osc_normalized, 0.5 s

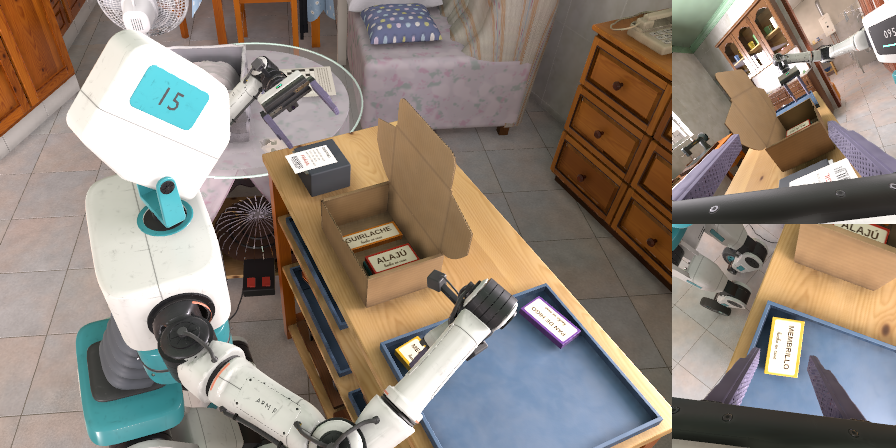R 460 -356 923, -6 31 -95, 98 21 0, 71. L 456 267 1027, 14 -99 -7, -91 -10 -40, 128. Base. Camera 66 -832 1856, 27 65 -71, 92 -38 0

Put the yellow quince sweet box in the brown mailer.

[0.002, -0.008, -0.124, 0.000, 0.000, 0.000, -0.11, 0.000, 0.000, 0.000, 0.000, 0.000, 0.000, -1.00, 0.000, 0.000, 0.000]
